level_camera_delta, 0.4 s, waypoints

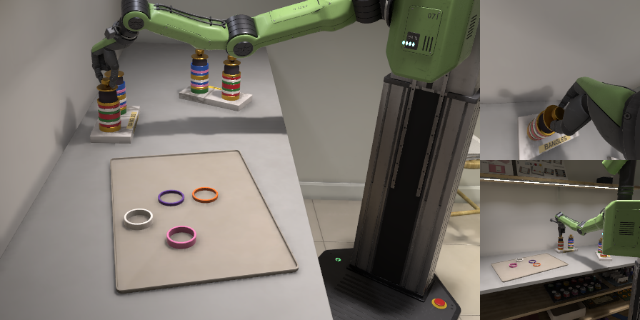R -334 488 1340, 0 100 0, -80 0 59, 16, tips 16 25 125, 14 69 125, 7 44 69, -10 42 62. Base. Camera 1450, 2 47 88, 100 -5 0

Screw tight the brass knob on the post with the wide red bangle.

R500500500500500500495t483505500i517497500m500500499r500500500
